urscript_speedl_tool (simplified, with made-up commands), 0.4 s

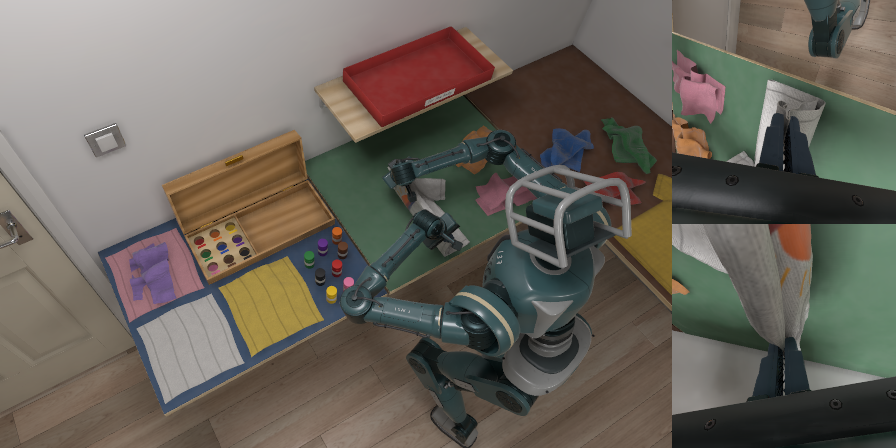R 233 1464 1148, 4 77 63, -78 42 -47, 4. L 378 1468 895, 49 83 28, -71 56 -42, 4. Base. Camera 1570, 2 84 54, 100 -2 0

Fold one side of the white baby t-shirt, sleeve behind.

right: speedl(in_tool([0.020, 0.107, 0.039, 0.06, 0.04, -0.05]), a=5)
right: rq_move(243)
left: speedl(in_tool([-0.001, 0.113, 0.027, 0.13, 0.00, 0.00]), a=5)
left: rq_move(255)
set_base([0.000, 0.000, 0.000])
